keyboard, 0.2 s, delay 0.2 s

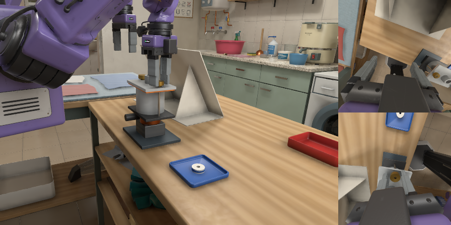R -24 135 704, 0 100 0, -64 0 -77, 36. L -170 69 1006, 0 100 0, 68 0 -74, 94. Base. Camera 328, 1 31 95, 100 -2 0

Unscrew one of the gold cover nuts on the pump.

R> a1 w1 q13 x36
